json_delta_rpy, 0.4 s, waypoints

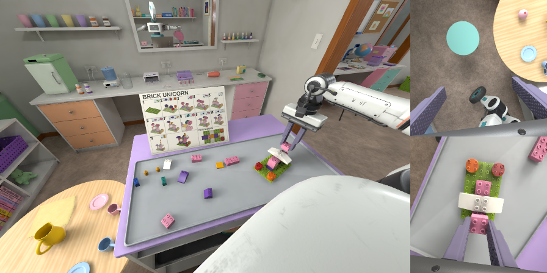R 270 -597 119, 0 -1 -100, 100 -3 0, 31. L 255 500 180, 0 0 -100, 84 -55 0, 128. Base. Head -37 40. Camera 138 -51 532, 61 -46 -65, -60 -80 0

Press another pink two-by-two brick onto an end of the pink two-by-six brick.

{"right": {"position": {"x": -0.6, "y": -0.1, "z": -2.9}, "grip": 0.00}, "left": {"position": {"x": 0.1, "y": 0.0, "z": 0.0}}, "base": {"forward": -0.1, "left": 0.0, "turn_left": 0.0}, "head": {"pan": 0.1, "tilt": 0.0}}
